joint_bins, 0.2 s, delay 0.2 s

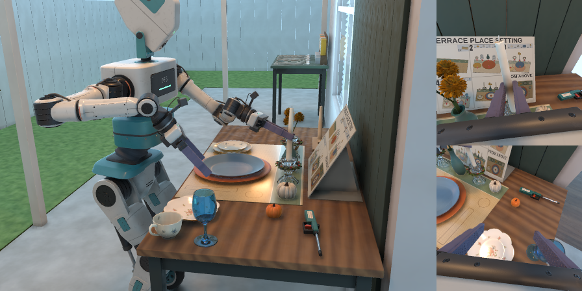R joints 81 93 -78 116 -81 56 -11, 470 -367 199, 52 33 -79, 53 -85 0, 128. L joints 50 11 -57 95 -9 -78 -110, 665 33 194, 92 0 -39, 7 -98 17, 18. Torso joints 331. Base. Camera 1002 -1554 679, -36 88 -31, 93 37 -3

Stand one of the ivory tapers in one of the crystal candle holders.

128 128 128 128 128 128 128 255 132 123 123 122 127 123 122 0 128 128 128 128
